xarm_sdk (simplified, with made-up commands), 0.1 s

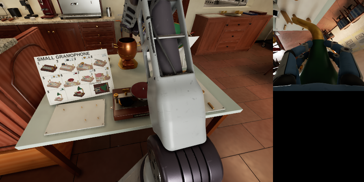R 686 -429 302, -70 -54 -46, 28 -81 52, 27, tips 19 -22 146, 18 22 146, -18 33 146, -18 -33 146. Base. Head -41 42. Camera 298 136 569, 56 -48 -67, -65 -76 0
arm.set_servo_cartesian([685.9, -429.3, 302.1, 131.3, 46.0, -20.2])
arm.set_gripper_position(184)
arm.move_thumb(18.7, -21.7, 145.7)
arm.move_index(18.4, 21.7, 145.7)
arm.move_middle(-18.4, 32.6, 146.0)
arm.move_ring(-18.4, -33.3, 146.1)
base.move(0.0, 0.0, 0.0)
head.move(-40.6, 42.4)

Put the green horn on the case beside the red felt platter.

arm.set_servo_cartesian([685.6, -418.1, 306.4, 124.5, 41.8, -31.7])
arm.set_gripper_position(87)
arm.move_thumb(18.0, 1.6, 136.3)
arm.move_index(18.4, -13.5, 128.2)
arm.move_middle(-18.4, -8.0, 129.2)
arm.move_ring(-18.4, 6.1, 130.5)
base.move(-0.1, -0.1, 0.0)
